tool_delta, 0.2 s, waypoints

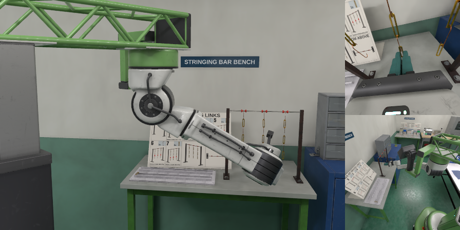R 408 405 1531, 15 26 95, 99 0 -15, 7. Base. Camera 1337, 0 14 99, 100 0 0

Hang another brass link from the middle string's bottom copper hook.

R494500500500500500493 B500500500
